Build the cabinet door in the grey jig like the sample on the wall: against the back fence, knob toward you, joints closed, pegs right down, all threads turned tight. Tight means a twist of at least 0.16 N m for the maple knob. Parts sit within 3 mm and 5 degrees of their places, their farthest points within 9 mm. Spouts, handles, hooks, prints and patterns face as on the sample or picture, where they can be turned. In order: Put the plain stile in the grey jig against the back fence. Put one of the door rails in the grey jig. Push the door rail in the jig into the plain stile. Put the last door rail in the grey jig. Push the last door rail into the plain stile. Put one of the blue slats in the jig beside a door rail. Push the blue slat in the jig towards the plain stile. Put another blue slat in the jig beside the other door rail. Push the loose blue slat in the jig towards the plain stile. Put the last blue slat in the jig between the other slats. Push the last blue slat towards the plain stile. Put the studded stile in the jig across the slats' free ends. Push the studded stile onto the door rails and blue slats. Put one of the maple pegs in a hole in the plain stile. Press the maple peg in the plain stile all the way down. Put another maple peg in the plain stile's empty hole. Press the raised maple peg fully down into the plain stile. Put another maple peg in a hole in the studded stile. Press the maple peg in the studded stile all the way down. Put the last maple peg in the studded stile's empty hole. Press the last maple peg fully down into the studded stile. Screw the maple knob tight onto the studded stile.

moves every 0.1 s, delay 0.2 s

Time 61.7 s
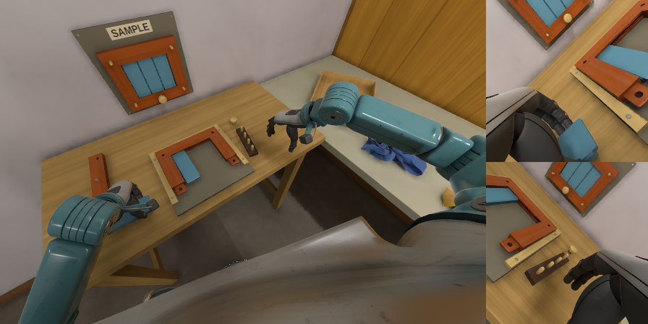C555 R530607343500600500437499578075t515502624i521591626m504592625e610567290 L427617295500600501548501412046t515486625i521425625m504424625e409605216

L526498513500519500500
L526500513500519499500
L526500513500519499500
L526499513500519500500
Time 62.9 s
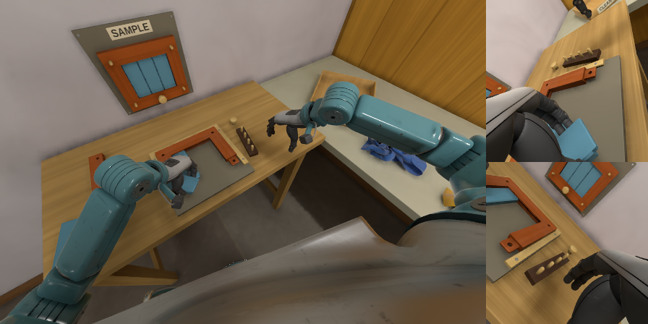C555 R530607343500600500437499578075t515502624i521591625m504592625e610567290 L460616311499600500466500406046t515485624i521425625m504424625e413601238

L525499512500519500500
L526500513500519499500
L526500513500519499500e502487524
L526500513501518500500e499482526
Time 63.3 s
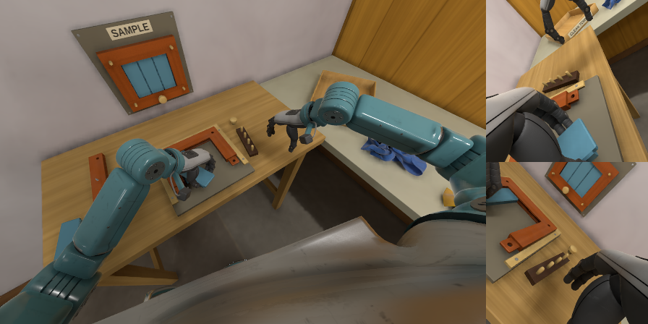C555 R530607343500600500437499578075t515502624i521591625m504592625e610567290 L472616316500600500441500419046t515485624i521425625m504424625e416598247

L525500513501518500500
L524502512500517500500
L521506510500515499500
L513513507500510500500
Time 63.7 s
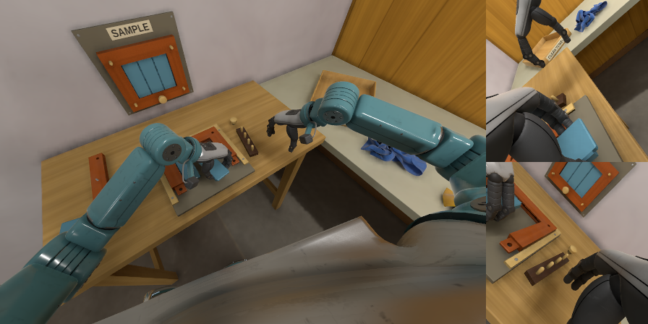C555 R530607343500600500437499578075t515502624i521591626m504592625e610567290 L484617322500600500420500440046t515485624i521425625m504424625e419591257

L505517503500504500500
L501511500
hold
hold
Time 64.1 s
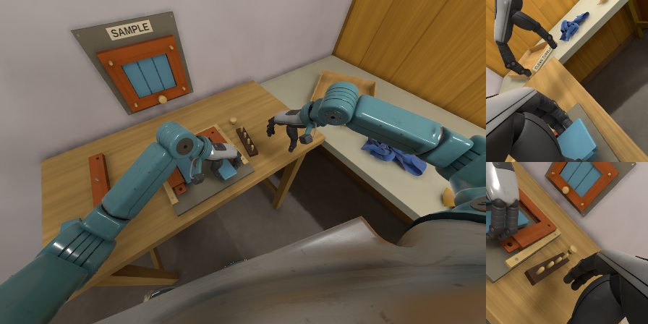C555 R530607343500600500437499578075t515502624i521591626m504592625e610567290 L486622323500600500416500445046t515485624i521425625m504424625e422591259

L500500500
L500501500501500500500
L500502500502500501500
L500504501504500501500
L500507501503500501500
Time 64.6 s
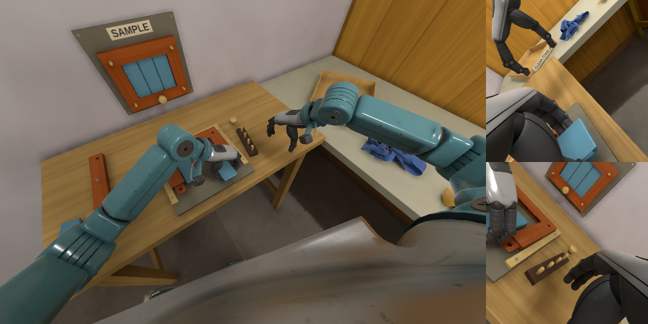C555 R530607343500600500437499578075t515502624i521591625m504592625e610567290 L486623324499600502416500445046t515485624i521425625m504424625e422592258

L499510500
L500511500
L500511500
L502507501
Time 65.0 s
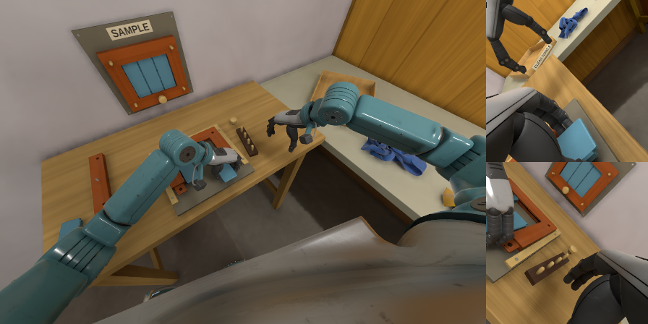C555 R530607343500600500437499578075t515502624i521591626m504592625e610567290 L486626324499600504416501445046t515485624i521425625m504424625e422593256

L504505502
L503502502
hold
L501501501501500500500
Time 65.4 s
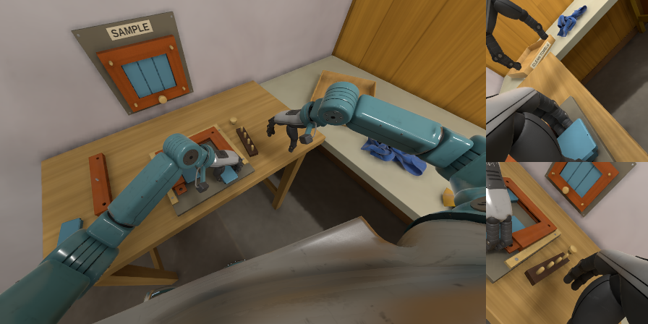C555 R530607343500600500437499578075t515502624i521591626m504592625e610567290 L487629324499600504416501445046t515485624i520425625m504424625e423593257

hold
Lt501464490m501513496
L500501500500500500500t500473494i500517496m500509497
L500500500t500491499i500506499m500503499
Lt500501500i500499500m500499500
Lt500501500i500499500m500499500
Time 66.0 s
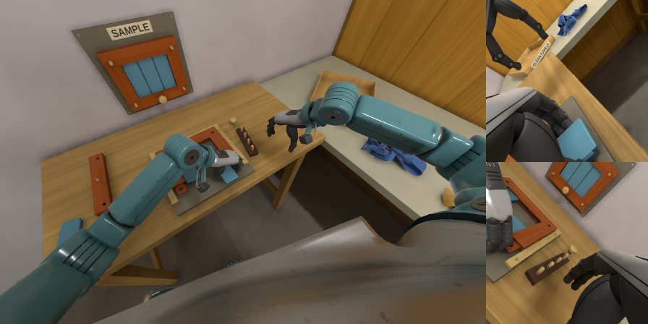C555 R530607343500600500437499578075t515502624i521591625m504592625e610567290 L487628324498600504417501445048t515487624i521424625m504423625e423593256

L499500500t500501500i500498500m500498500
Lt500501500i500498500m500497500
L501500498t500504500i500494500m500494500
L505500492t500507500i500491500m500492500
L510500485t500505500i500493500
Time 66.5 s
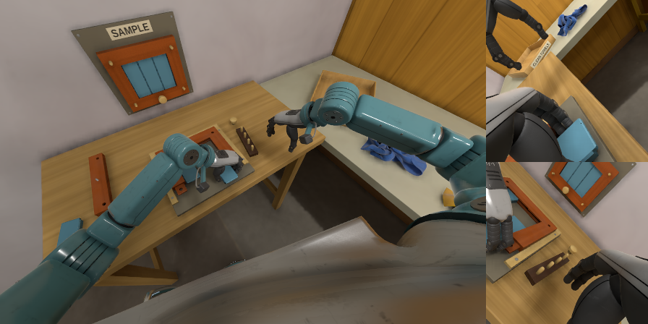C555 R530607343500600500437499578075t515502624i521591625m504592625e610567290 L487628324498600504417501445057t515490625i521419625m504418625e423594256

L514500479t500502500
L515500475500499500500t500499500
L506500476499496499500
L494500478498492499500
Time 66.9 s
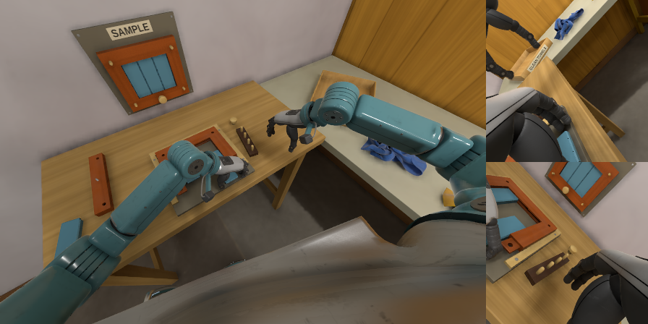C555 R530607343500600500437499578075t515502624i521591626m504592625e610567290 L492628316498600505417501444065t515494625i521414625m504414625e423597252

L486500481497490499500
L484500486497489499500
L484500499498490499500
L484500512499492500500
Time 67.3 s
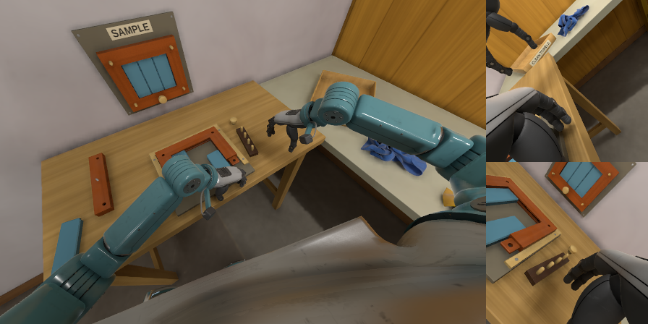C555 R530607343500600500437499578075t515502624i521591625m504592625e610567290 L487628307500600501427500432064t515493625i521414625m504414625e420600244

L485500521500492500500
L486500524500492500500
L487500524500493500500
L488500521500494500500
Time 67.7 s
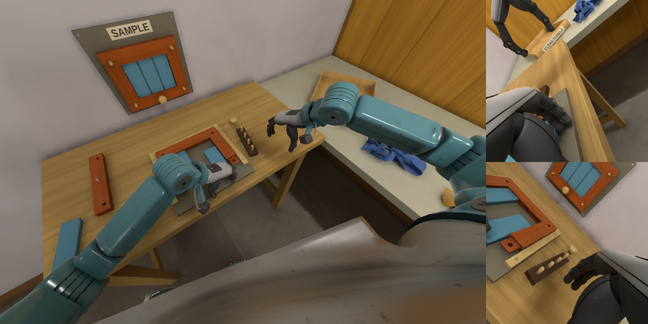C555 R530607343500600500437499578075t515502624i521591626m504592625e610567290 L481628315500600500434500425064t515493625i521414625m504414625e419599246

L491500517500495500500
L494500512501496500500
L496500507
hold
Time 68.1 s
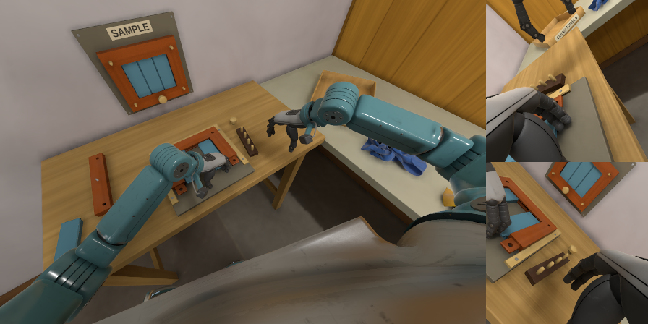C555 R530607343500600500437499578075t515502624i521591625m504592625e610567290 L477628322500600500440500420064t515493625i521414625m504414625e420598249

hold
hold
L502500498t500506500i500494500m500492500
L503499496t500507500i500493500m500490500
L504492494m500490500
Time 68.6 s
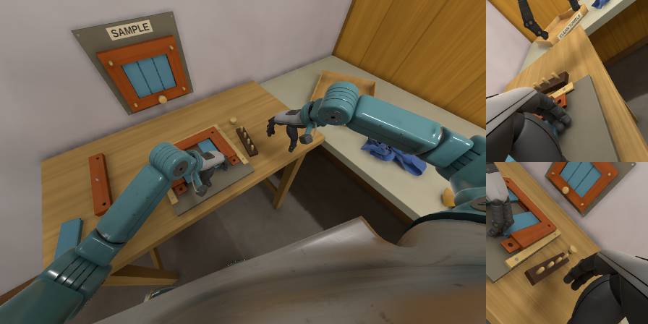C555 R530607343500600500437499578075t515502624i521591625m504592625e610567290 L477628323500600501440501420066t515494625i521413625m504413625e419598249

L503483494m500497500
L497473494499501500500m500501500
L489469492499502500500
L474479484500504500500
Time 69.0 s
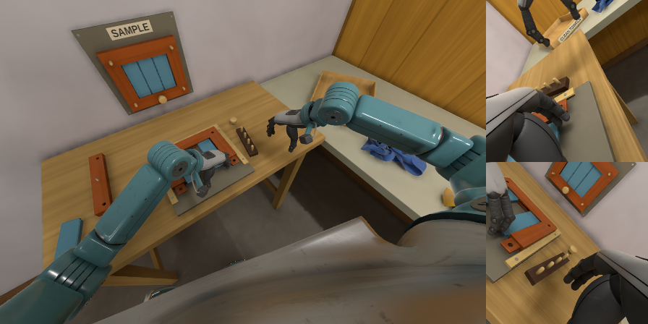C555 R530607343500600500437499578075t515502624i521591626m504592625e610567290 L477620320500600500440500420078t515500625i521407625m504405625e419597249

L461493476500507500500
L455500472500508500500
L454500472500508500500
L454500471499508500500
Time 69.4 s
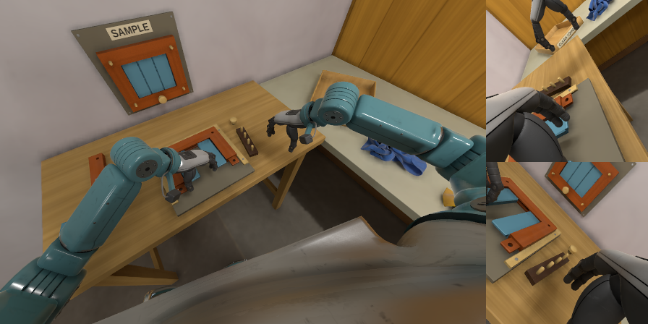C555 R530607343500600500437499578075t515502624i521591626m504592625e610567290 L463616311500600501433501425078t515500624i521407625m504406625e405595242

L455500472499508500500
L454501472499508500500
L454501472500507500500
L454500472500507500500
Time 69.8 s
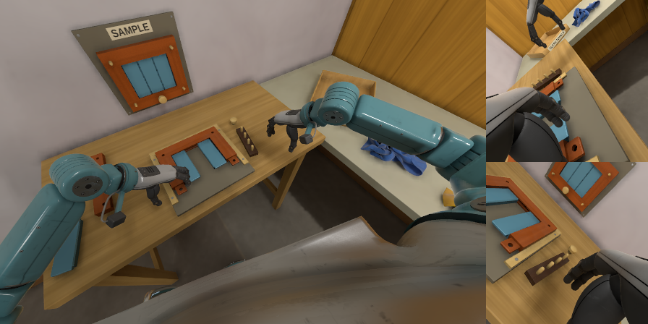C555 R530607343499600500437499578075t515502624i521591626m504592625e610567290 L443616299500600501425501434078t515500624i521407625m504406625e389589226

L455500471499508501500
L455501472499508501500
L454501472500508500500e483472465
L454500472500508500500
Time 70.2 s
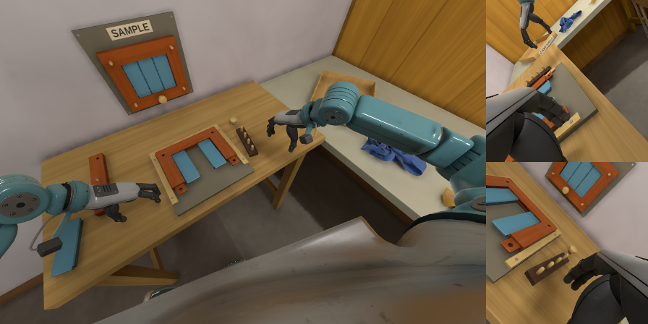C555 R530607343499600500437499578075t515502624i521591625m504592625e610567290 L421616286500600501417500444078t515500624i521407625m504406625e378578209

L454500471499508500500
L454500472499507500500
L454501472500507500500
L455501471500508501500
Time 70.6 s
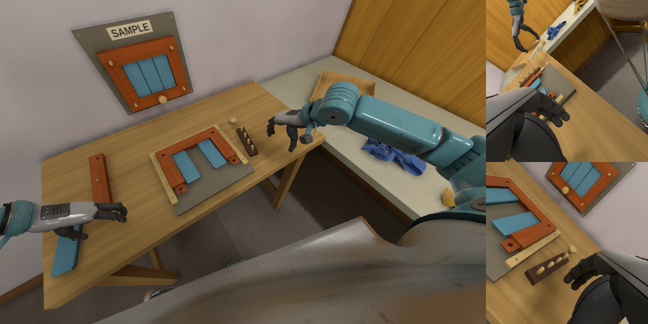C555 R530607343499600500437499578075t515502624i521591626m504592625e610567290 L403616275501600500412501453078t515500624i521407625m504406625e372564196

L456501472500508501500
L460505475499507501500
L467510479499506500500
L481516487500504500500
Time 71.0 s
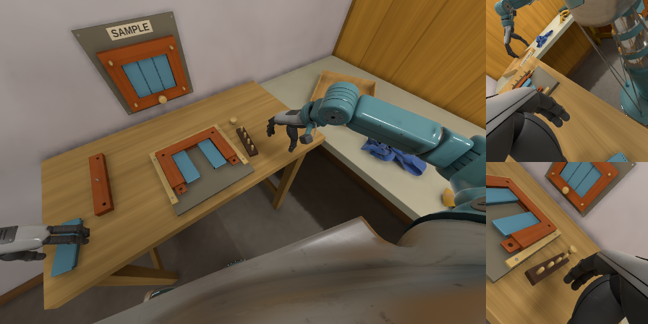C555 R530607343499600500437499578075t515502624i521591626m504592625e610567290 L383618263500600500407500464078t515500624i521407625m504406625e370552190

L493519495
L499512499
hold
hold
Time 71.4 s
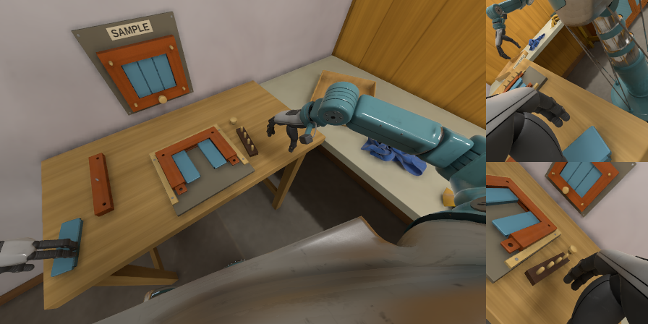C555 R530607343500600500437499578075t515502624i521591626m504592625e610567290 L379623260501600501406501466078t515500624i521407625m504406625e371555190

L500507500499500501500t500498500i500502500m500503500
L500513499t500496500i500505500m500505500
L501514500t500496500
L501513500t500496500i500505500m500505500
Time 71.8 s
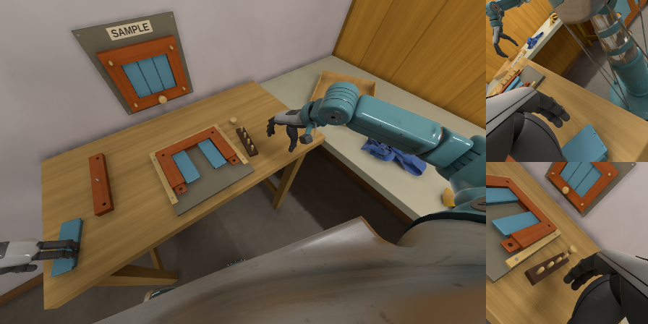C555 R530607343500600500437499578075t515502624i521591625m504592625e610567290 L379626260500600500406500466074t515498625i521409625m504409625e371557190

L501512500t500496500i500505500m500505500
L500511499t500496500i500505500m500505500
L500506500t500496500i500505500m500505500
Lt500496500i500505500m500505500
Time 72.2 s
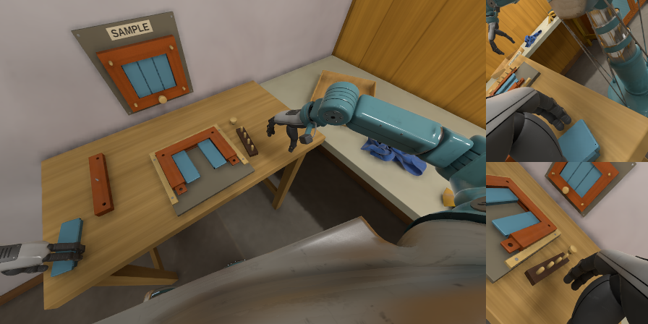C555 R530607343500600500437499578075t515502624i521591626m504592625e610567290 L380631260500600500406500466063t515494624i521415625m504415626e372561191

Lt500496500i500505500m500505500
Lt500496500i500505500m500505500
Lt500496500i500505500m500505500
L500500500499500500500t500496500i500505500m500505500
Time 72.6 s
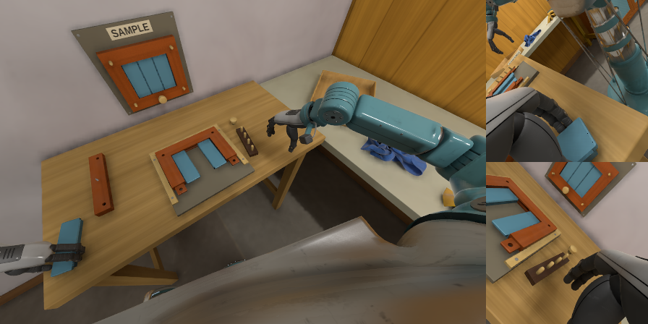C555 R530607343500600500437499578075t515502624i521591626m504592625e610567290 L380632260500600500406500466053t515489624i521421625m504421626e373562191

Lt500501500i501500500m500505500
Lt500493499i500504499m500502499
Lt501479497i500512498m500505498
Lt502467493i499520496m500509497
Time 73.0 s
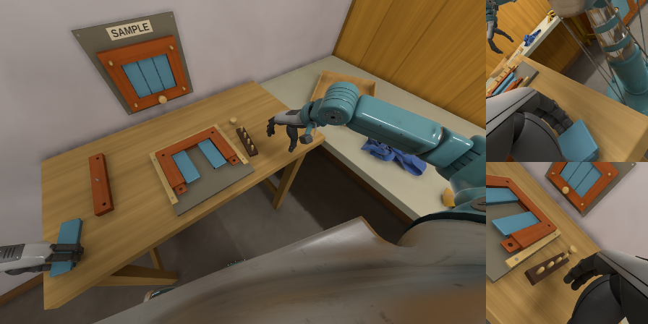C555 R530607343500600500437499578075t515502624i521591626m504592625e610567290 L380632260500600499406499466050t515489624i521424625m504424626e372562191

Lt503465492i499521495m500511497
Lt503465491i499523494m500513497
Li500524494
hold
L500499500
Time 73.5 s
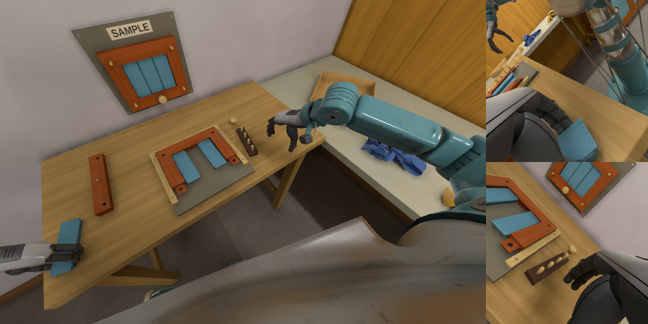C555 R530607343500600500437499578075t515502624i521591626m504592625e610567290 L380632260500600499406499466046t515486624i521425625m504424625e373562191

L500491500
L500480501
L504469503500499500500
L511464507
